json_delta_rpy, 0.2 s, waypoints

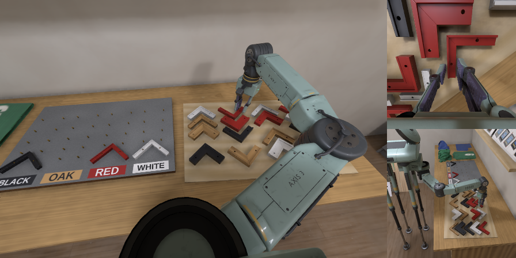R 739 -311 36, 0 0 -100, 77 64 0, 25. Base. Head -8 50. Camera 232 -11 524, 64 -9 -77, -14 -99 0

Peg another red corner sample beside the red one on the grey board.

{"arm": {"position": {"x": 0.0, "y": 0.0, "z": -8.0}, "rotation": {"roll": -0.1, "pitch": -0.1, "yaw": -0.5}, "grip": 0.09}, "base": {"forward": 0.4, "left": 0.3, "turn_left": 0.0}, "head": {"pan": 0.1, "tilt": 0.0}}
